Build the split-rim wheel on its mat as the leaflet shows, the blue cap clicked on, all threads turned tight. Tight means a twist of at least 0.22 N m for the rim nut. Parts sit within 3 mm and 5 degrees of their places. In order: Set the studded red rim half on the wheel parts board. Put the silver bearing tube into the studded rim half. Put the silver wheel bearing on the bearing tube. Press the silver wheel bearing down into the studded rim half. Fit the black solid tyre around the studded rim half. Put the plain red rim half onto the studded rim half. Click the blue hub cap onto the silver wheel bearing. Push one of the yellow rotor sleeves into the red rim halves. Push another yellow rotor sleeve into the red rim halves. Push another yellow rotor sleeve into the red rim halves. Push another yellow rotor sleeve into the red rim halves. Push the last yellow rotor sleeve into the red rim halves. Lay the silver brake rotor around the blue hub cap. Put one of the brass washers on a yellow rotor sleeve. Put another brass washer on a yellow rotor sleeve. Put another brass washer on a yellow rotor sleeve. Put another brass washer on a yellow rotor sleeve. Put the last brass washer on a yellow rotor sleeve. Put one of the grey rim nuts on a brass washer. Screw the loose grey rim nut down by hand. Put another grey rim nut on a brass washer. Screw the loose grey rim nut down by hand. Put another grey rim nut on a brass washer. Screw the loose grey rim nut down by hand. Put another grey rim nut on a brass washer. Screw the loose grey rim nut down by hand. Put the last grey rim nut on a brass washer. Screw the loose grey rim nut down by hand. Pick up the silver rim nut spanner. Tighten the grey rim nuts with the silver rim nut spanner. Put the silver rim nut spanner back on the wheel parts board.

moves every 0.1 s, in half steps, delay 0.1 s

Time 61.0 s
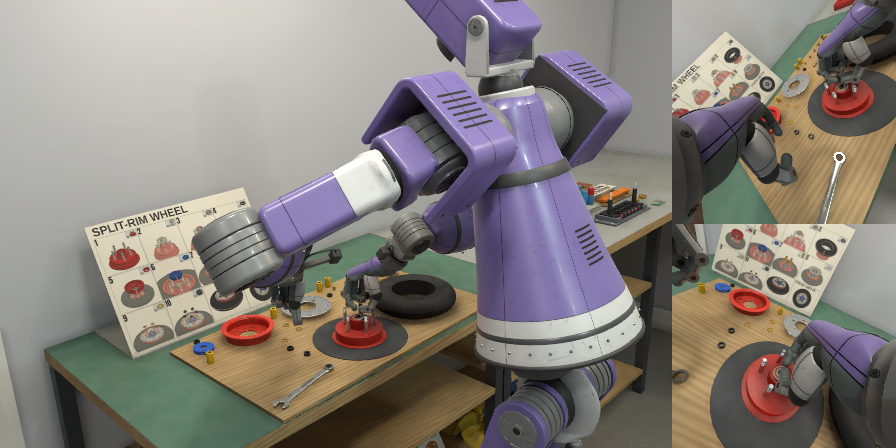C518 R505666584483597483430500571000t518537606i518557607m507544575r490540566e597617612 L473651552500600500524500403019t517477607i517430608m506456575r490459566e465581457

R500522500
R500522500
R500524500
R503530500t499499502
R503532500t499499501i500499500m500500499
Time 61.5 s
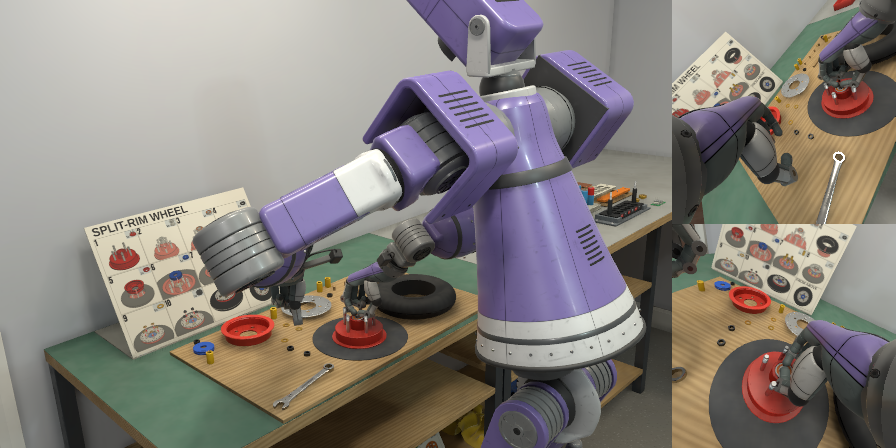C518 R504668584482597484430499571000t519538604i519557607m507544574r490540565e597618611 L473651551500600500524500403019t517477607i517430608m506456575r490459566e465580457

Rt499502500i500496499m500500497r500500498
R503532497t499505498i501494497m500500497r500500497
Rt499505499m500500497r500500497
Rt500501501i500499501m500500497r500501497
R507518493t500499502i500501502m500500497
